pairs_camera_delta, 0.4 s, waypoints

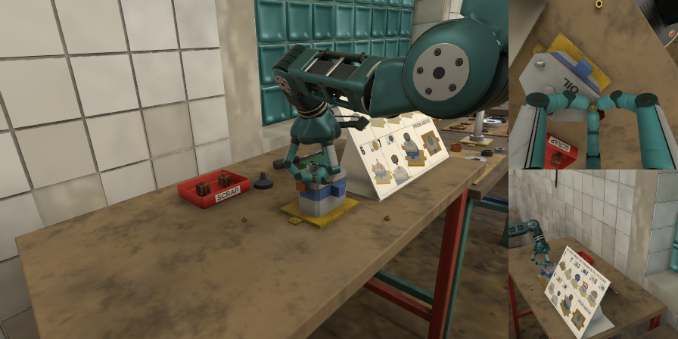R 131 26 656, 8 94 33, -58 32 -75, 14, tips 0 -16 136, 13 7 136, -13 8 135. Base. Camera 346, -8 -94 -34

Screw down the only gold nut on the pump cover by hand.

position x=+0 y=+0 z=-1 rotation rx=-3.6 ry=-45.8 rz=-16.3 grip=-2 thumb thumb_x=+0 thumb_y=+3 thumb_z=+1 index index_x=-2 index_y=-1 index_z=+1 middle middle_x=+2 middle_y=-1 middle_z=+1 | base forward=+0 left=+0 turn_left=+0.0
